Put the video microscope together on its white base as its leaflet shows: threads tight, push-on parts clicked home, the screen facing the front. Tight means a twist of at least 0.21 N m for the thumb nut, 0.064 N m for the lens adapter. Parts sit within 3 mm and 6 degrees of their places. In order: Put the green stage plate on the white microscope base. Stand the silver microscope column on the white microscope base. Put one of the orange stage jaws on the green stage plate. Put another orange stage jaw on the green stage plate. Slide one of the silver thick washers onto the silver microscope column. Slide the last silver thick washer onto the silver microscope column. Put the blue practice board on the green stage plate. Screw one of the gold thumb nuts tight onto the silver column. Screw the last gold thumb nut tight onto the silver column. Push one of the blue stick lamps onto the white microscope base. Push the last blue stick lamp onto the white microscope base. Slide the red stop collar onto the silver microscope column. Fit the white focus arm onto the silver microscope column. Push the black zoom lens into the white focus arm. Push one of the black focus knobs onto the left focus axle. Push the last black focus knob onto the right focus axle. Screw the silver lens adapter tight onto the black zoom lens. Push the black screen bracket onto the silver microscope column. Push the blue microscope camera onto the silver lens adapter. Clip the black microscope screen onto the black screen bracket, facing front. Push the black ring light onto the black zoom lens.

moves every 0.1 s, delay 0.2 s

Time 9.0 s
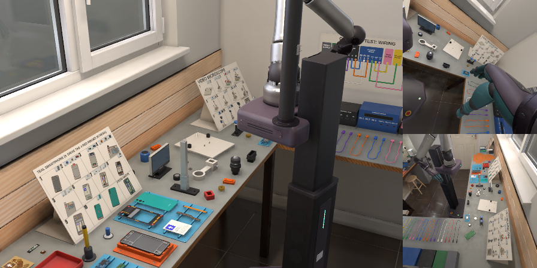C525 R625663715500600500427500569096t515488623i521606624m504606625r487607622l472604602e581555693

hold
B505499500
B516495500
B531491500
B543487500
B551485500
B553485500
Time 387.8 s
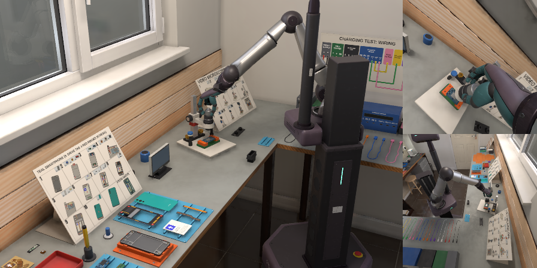C525 R510721780499600500412499548034t516524624i524571626m507575626r490540566l478539559e604614782

R515500521m500493499
R507500518m500493498
R494500516i499493499m500498499
R485500508i499494499m500501500
R485500497i500499500
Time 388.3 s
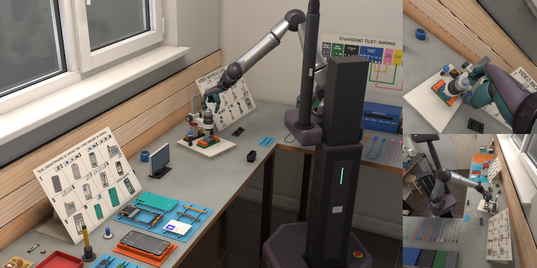C525 R513721789500600500412500548032t515523624i524571626m507569624r490540566l478539559e607614785

R488499485
R490499478
R488499476i500501500
R488499478t504504500e487503490
R495499480t505507500
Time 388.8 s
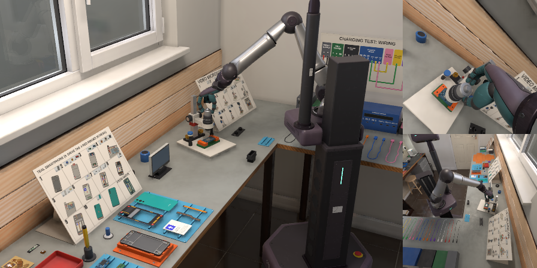C525 R507721784500600500412500548038t511517625i524570626m507570625r490540566l478539559e603616785

R508499483t503508499
R517499491
R518499502t499500500
R514499514
R514500521
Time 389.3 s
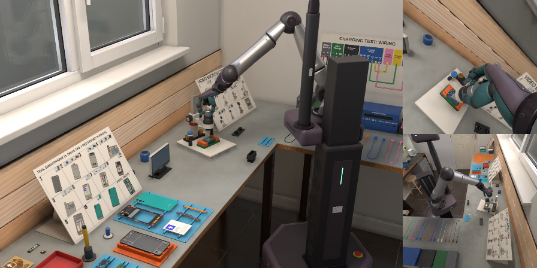C525 R509721779500600500412499548032t516525624i524571625m507573626r490540566l478539559e603614782

R515500524
R515500521m499493499
R513500515m499493499
Ri498493499m499497500
R504500503i499493499m500501500
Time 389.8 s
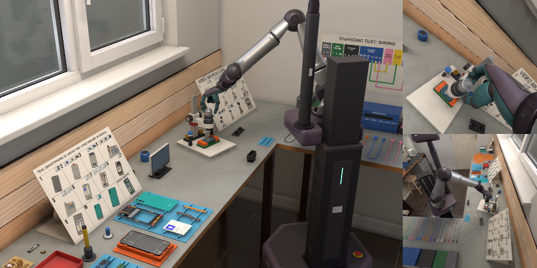C525 R514721787500600500412500548034t515523624i524576626m506569625r490540566l478539559e608613784

Ri499494499
Ri500494499
Rm500501500
R500499500
R493499504
R485499507
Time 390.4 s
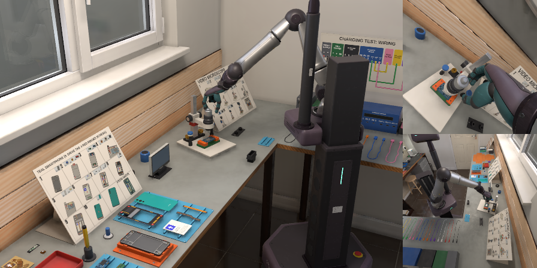C525 R514721788500600500412500548033t515523624i524571625m506571625r490540566l478539559e608613785

R483499500
R486499490i500502500
R489499480i500503501
R489499476i500503501
R488499476t504501500
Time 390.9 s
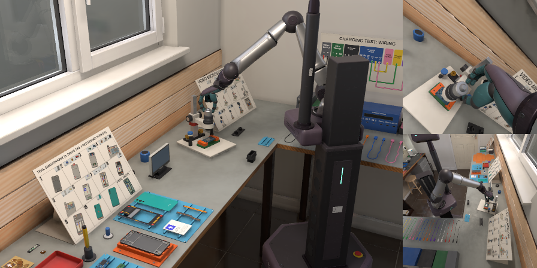C525 R509721788500600500412500548032t513522624i523568625m506571625r490540566l478539559e604616786

R490499478t508503500
R500499479t510507500
R513499485t506507499
R518499497t500502500e510491491
R516499509t498499500
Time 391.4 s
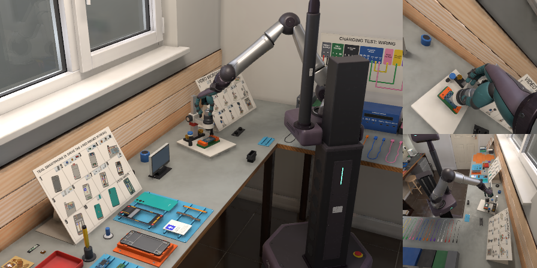C525 R506722779500600500412500548033t517523624i523570626m506571625r490540566l478539559e602616783

R514499519t497499500
R514500524t498499500
R516500525m499495499
R513500521m499492498
R502500519
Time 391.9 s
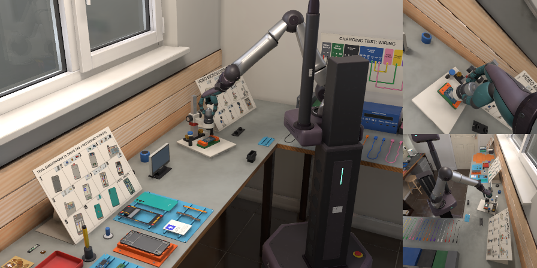C525 R511721783499600500412499547036t515523624i524573626m507576626r490540566l478539559e607613783

R490500515i499493498m500499500
R484500502i500497499m500502501
R486500490i500500499
R489499480i500501500
R489498476i500501501
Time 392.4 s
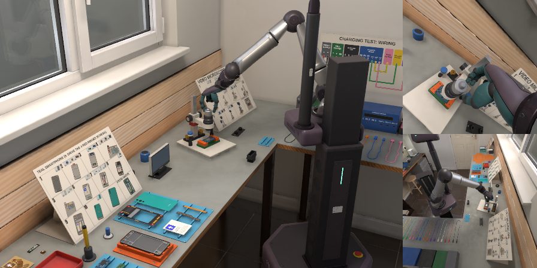C525 R510721789500600500412500548032t515523624i524570625m506570625r490540566l478539559e605616786

R488499476t504501500
R490499478t507504500
R500499480t509507500
R513499485t506508500
R519498497t500502500
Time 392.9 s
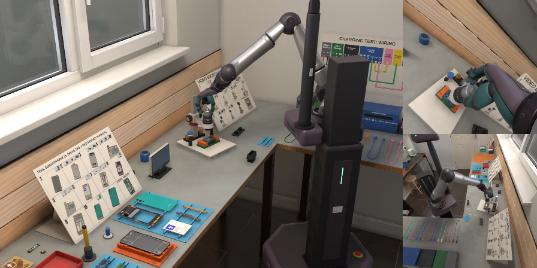C525 R506722781500600500412500548036t515520625i524571626m506571625r490540566l478539559e601617783

R516498509t498499500
R513499518
R514500523
R516500524t499500500m499494499e510495503
R513500518m499492498
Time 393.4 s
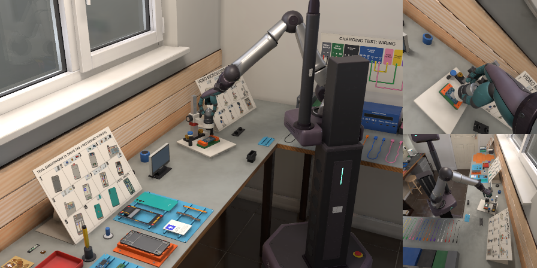C525 R510721781500600500412499548036t516523624i524571626m507576627r490540566l478539559e606614783

R500500507i498495499m499493498
R486500494i498493499m500499500
R485500489i499493499m500502501
R492500490i500495499
Ri500500499
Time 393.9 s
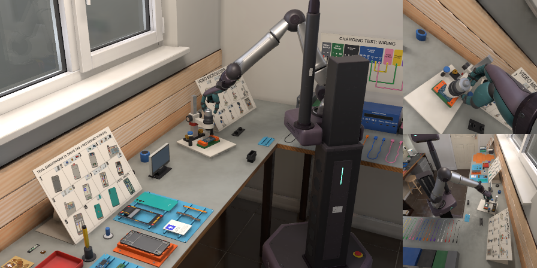C525 R511721786500600500412500548032t515523624i523571626m506569625r490540566l478539559e605615784

Ri500502500
hold
Rt501502500
hold
Rt502502499
hold
Rt502503499
Rt501500500i500496500m500494499
Rt500500501
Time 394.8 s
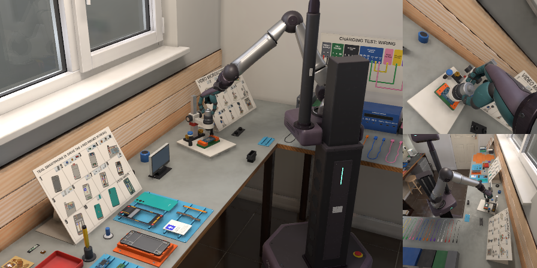C525 R510721784500600500412500548034t515522624i523571625m506570626r490540566l478539559e604615784

Ri500496500m500495500
Rt501507499i500499499m500499499
R502499499t502518495i499494498m500494497r500501498l501500498
Rt503528491i499489497m500489495r500500497
Rt503528491i499487497m500487495r500500497l501501497
Ri498486496m499486495r500500497
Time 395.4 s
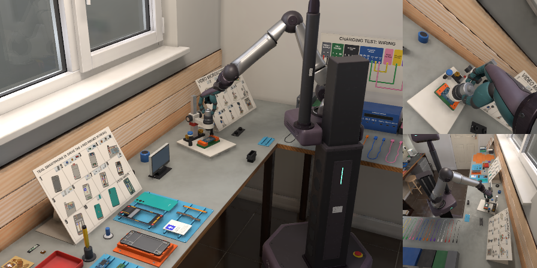C525 R510722784500600500412500548029t515524624i523568625m506567625r490540565l479539558e604615784

Rr500500497l501500498
Rr500500497l500500498
Rt503528491r500500497l500500498
hold
Rr500501497l500501498
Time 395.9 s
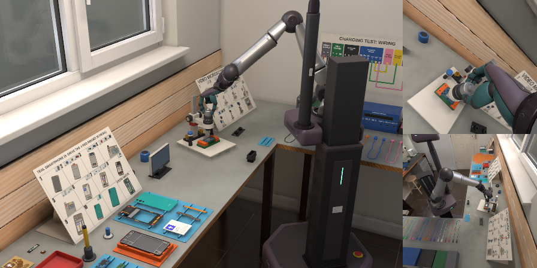C525 R510721784500600500412500548028t515524624i524567625m505566625r490540560l479540555e604615784

R501499500500503500500
R501499500500506500500
R501499500500509500500r500501499l500501499
R501499500500511500500
R501499500500512500500
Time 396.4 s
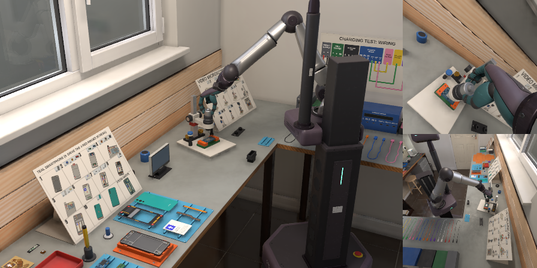C525 R510721784500600500415500552028t514524624i524567625m506566625r490541557l478541552e604615783

R501499500500513500500r499501499l500500499
R501499500501514500500
R501499500501514500500
R501499500500514500500t508528491r500501500
R501499500500513500500
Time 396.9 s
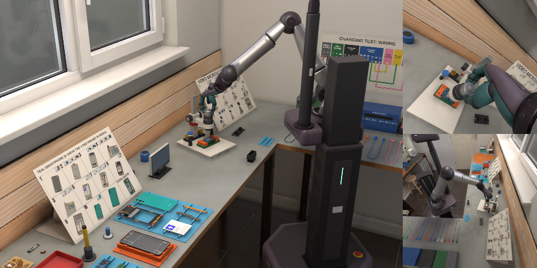C525 R509722784500600501426499567027t511524624i524566625m506567625r490542556l478542551e601615780

R502499500500511500500
R501499500500498500500t512528491
hold
hold
hold
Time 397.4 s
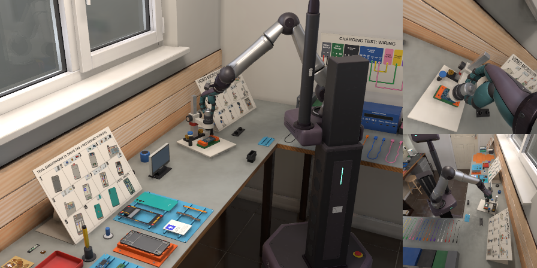C525 R509722784500600500430500572027t510524624i524566625m506567625r490543556l478542551e600615779

Rt512529491
Rt510522494i498491498m500489496
Rt503508499i499497500m500496499
Rt500499500i500501500m500501500
Rt500497500i500503500m499503500
R501500499500501500500t500496500i500505500m500505500
Rt503492500i500510500m500510500r500498503l501499504
